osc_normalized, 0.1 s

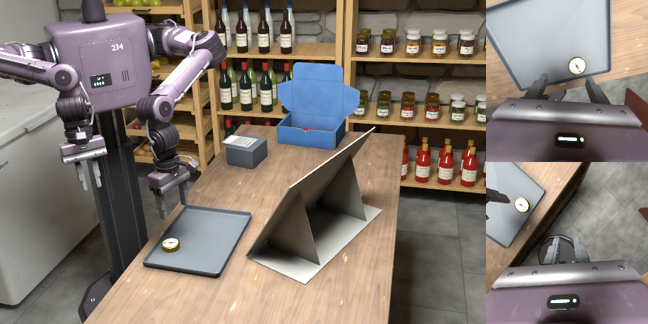R 458 -180 1053, 17 0 -99, -2 -100 0, 25. L 547 9 960, 2 1 -100, 41 -91 0, 72. Base. Camera 1725 -379 1694, -80 41 -45, 48 87 -6

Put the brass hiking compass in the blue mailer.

[0.000, 0.000, 0.000, 0.000, 0.000, 0.000, 0.54, 0.021, -0.054, -0.082, -0.007, 0.010, 0.015, -0.32, 0.000, 0.000, 0.000]
